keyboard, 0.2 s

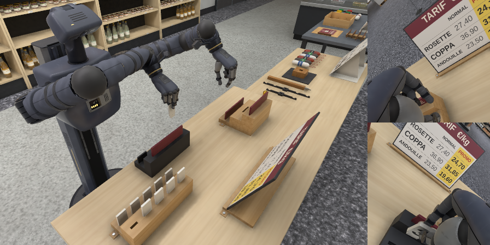R -53 557 849, 3 100 -1, 77 -3 -63, 0, tips 15 38 125, 16 56 126, 6 44 66, -10 41 59, -22 40 54. L 164 488 907, 0 100 0, -83 0 56, 8, tips 15 -31 125, 16 -63 126, 7 -44 74, -10 -40 66, -21 -39 59. Camera 758, 0 61 80, 100 0 0

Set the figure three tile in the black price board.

R> f9 e1
